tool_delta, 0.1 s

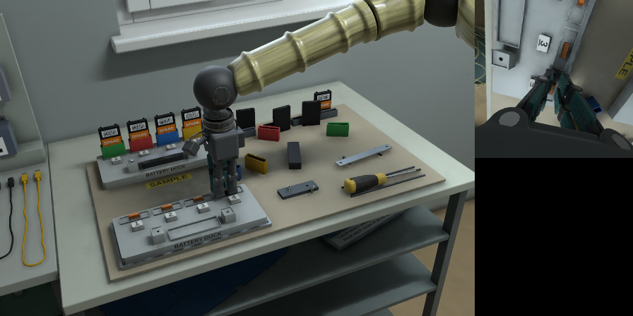R -62 609 849, 0 100 0, -36 0 93, 14. Base. Camera 667, -3 54 84, 100 5 0

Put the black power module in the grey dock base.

R497501486500500496500 B500500500
